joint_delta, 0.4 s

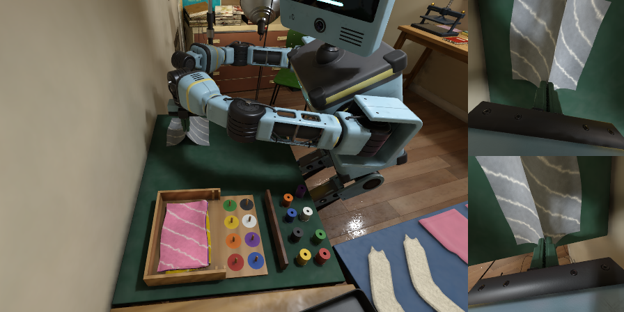R joints 117 24 -77 72 82 -99 -44, 620 -159 73, -1 -1 -100, 100 2 -1, 2. L joints 126 0 -94 54 95 -88 -35, 615 -13 73, 0 -1 -100, -100 -1 0, 2. Torso joints 318. Base. Camera 483 715 643, -7 -71 -70, -100 4 6

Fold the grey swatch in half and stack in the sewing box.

R553510517534512468549502 L558516519538503477498502 T501 B500500500
